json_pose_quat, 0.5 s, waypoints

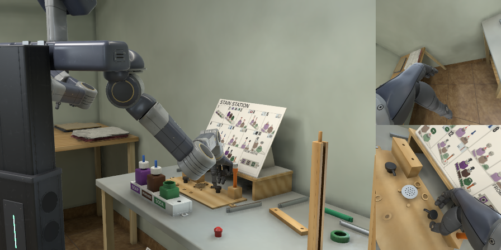R 562 -314 50, 0 1 -100, 100 -3 0, 43, tips 15 18 125, 24 76 126, 7 76 125, -10 40 66, -22 39 59. L 543 457 328, 0 0 -100, -100 0 0, 96, tips 15 12 123, 21 -106 124, 4 -106 125, -13 -107 122, -28 -104 102. Base. Camera -936 -930 564, 88 44 -17, 45 -89 0
{"right": {"position": [0.562, -0.314, 0.050], "rotation": [0.002, -0.716, -0.698, -0.003], "gripper": 0.043, "thumb": [0.015, 0.018, 0.125], "index": [0.024, 0.076, 0.126], "middle": [0.007, 0.076, 0.125], "ring": [-0.010, 0.040, 0.066], "little": [-0.022, 0.039, 0.059]}, "left": {"position": [0.543, 0.457, 0.328], "rotation": [0.001, 0.707, -0.707, -0.001], "gripper": 0.096, "thumb": [0.015, 0.012, 0.123], "index": [0.021, -0.106, 0.124], "middle": [0.004, -0.106, 0.125], "ring": [-0.013, -0.107, 0.122], "little": [-0.028, -0.104, 0.102]}, "base": [0.000, 0.000, 0.000]}

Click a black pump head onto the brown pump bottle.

{"right": {"position": [0.562, -0.314, 0.035], "rotation": [-0.001, -0.717, -0.697, 0.000], "gripper": 0.032, "thumb": [0.015, 0.020, 0.124], "index": [0.023, 0.074, 0.125], "middle": [0.007, 0.074, 0.125], "little": [-0.021, 0.039, 0.060]}, "left": {"position": [0.543, 0.457, 0.329], "rotation": [0.000, 0.707, -0.707, -0.001]}}
